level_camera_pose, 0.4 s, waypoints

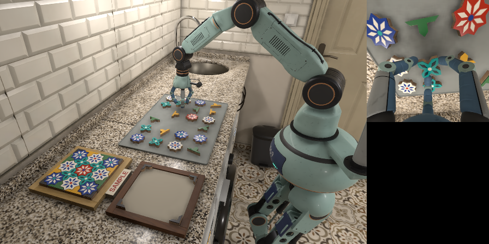R 6 555 1129, 0 100 1, -83 1 -56, 48, tips 0 -32 146, 28 16 146, -27 16 146. Base. Camera 596, 1 51 86, 100 -3 0
R502639532500600501417501444048t500500500i500500500m500500500 B500500500

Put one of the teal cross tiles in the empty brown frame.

R496631495501600500406501466033t500508498i490494497m510494496
